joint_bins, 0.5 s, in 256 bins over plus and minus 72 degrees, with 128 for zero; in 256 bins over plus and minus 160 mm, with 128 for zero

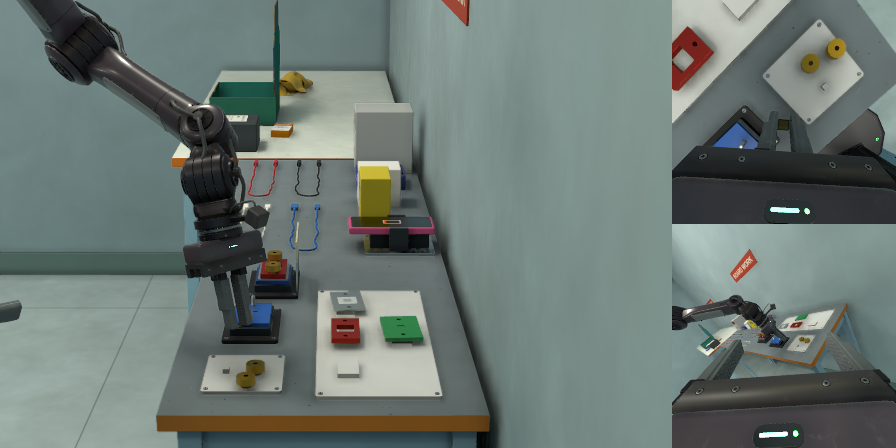R joints -46 69 -18 112 9 45 -124, 306 -183 249, 51 86 -7, 76 -49 -44, 110. L joints 7 43 -34 87 -45 -36 -131, 435 240 48, 24 -16 -96, -54 -84 0, 15. Torso joints 930. Base. Camera 963 -1161 651, -25 92 -29, 96 26 0

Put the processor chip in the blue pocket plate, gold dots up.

128 128 128 128 128 128 128 255 109 128 154 135 134 108 184 28 128 128 128 128
